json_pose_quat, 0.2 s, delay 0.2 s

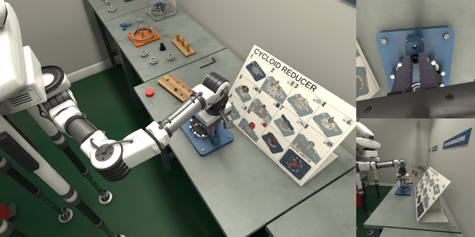R 704 -276 83, 0 0 -100, -98 -21 0, 12. Base. Camera 411 -754 846, 21 60 -77, 90 -42 -9
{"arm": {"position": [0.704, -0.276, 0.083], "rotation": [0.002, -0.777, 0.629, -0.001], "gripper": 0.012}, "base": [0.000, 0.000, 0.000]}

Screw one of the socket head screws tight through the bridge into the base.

{"arm": {"position": [0.704, -0.276, 0.081], "rotation": [-0.002, -0.433, 0.901, -0.003], "gripper": 0.000}}
